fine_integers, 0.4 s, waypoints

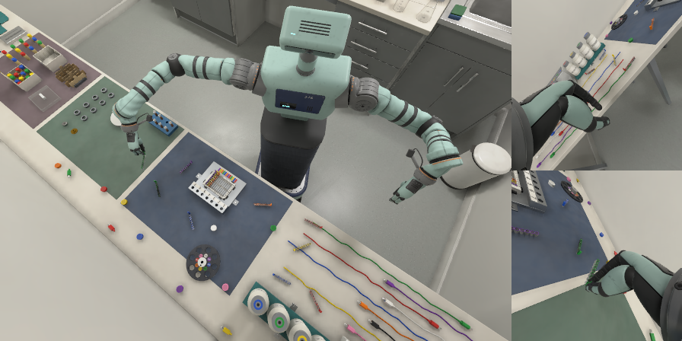R 379 -646 95, 4 1 -100, 99 16 4, 0, tips 13 33 105, 14 45 106, 5 37 56. L 398 403 193, 0 0 -100, -88 48 0, 8, tips 13 -24 105, 13 -54 105, 6 -36 62. Base. Camera 729 -23 1012, -37 -10 -92, -21 98 -2
37881,-64587,9505,20143,23762,562,0,1296,3264,10504,1368,4472,10572,542,3734,5587,39822,40313,19288,-16010,27000,9,805,1264,-2448,10466,1282,-5385,10527,554,-3642,6191,0,0,0

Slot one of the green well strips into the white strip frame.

37877,-64592,9503,20142,23761,565,0,1349,3981,10208,1469,3663,10289,544,3735,5576,39786,40325,19299,-16009,26998,-3,853,1271,-2396,10430,1278,-5452,10524,551,-3647,6207,6085,11080,-763
